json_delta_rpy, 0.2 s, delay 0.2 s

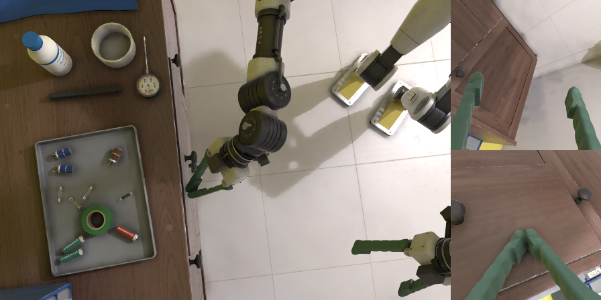R 771 -296 155, 73 -18 -66, 42 88 22, 0. L 649 120 247, 47 -17 -87, 4 98 -17, 124. Camera 743 -234 1147, -9 -6 -99, -62 78 1

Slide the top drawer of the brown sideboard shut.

{"right": {"position": {"x": 5.7, "y": -5.6, "z": -0.1}, "rotation": {"roll": -0.2, "pitch": -0.1, "yaw": 0.0}}}
